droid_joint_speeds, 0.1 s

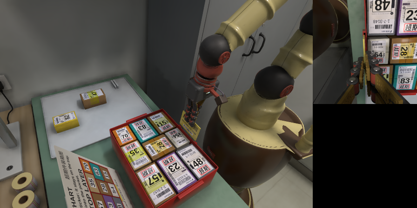R joints -2 -22 30 126 -6 45 84, 354 -6 198, 2 -7 -100, 98 22 0, 2. Torso joints 159. Base. Camera 657 395 672, -28 -71 -65, -94 33 5

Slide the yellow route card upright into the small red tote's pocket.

[0.01, 0.02, 0.01, 0.00, 0.00, -0.03, 0.00, 1.00, -0.001, 0.000, 0.000, 0.00]
